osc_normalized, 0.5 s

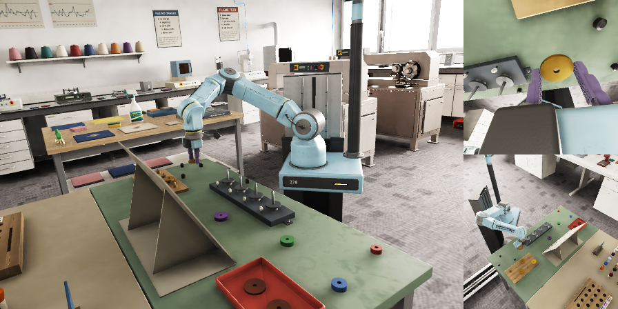R 321 -402 104, 0 0 -100, -64 -76 0, 47. Base. Camera 1408 132 481, -90 -32 -29, -31 95 -8

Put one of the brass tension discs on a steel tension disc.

[0.188, 0.689, 0.059, 0.000, 0.000, 0.000, -0.08, 0.000, 0.000, 0.000]
